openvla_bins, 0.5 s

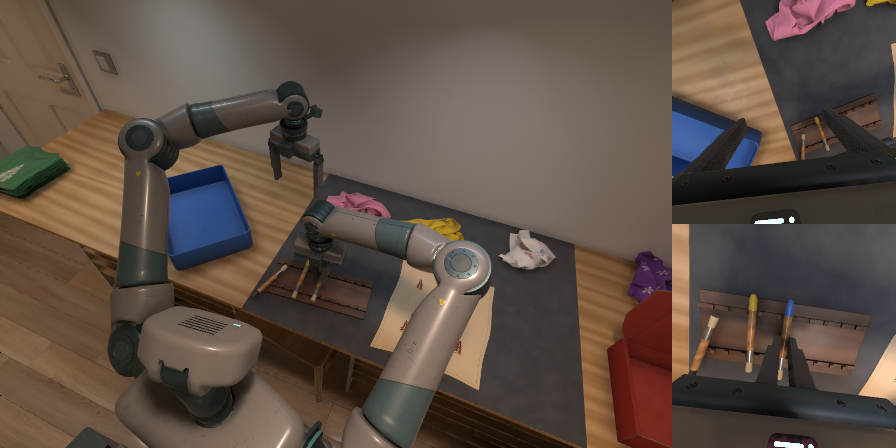R -45 160 1037, -3 67 74, 96 23 -17, 13. L -112 -116 1037, -3 67 74, 85 41 -33, 128. Base. Camera 1820, 3 -67 -74

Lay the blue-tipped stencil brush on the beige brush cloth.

142 125 117 126 148 150 20 128 128 128 128 128 128 255 128 128 128
